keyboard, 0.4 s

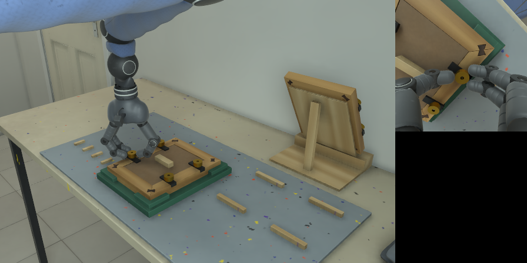R -188 552 972, 1 100 0, -97 1 22, 22, tips 0 -23 159, 15 21 160, -15 21 160. Base. Camera 614, -1 44 90, 100 1 0

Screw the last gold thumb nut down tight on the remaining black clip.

> w2 q42
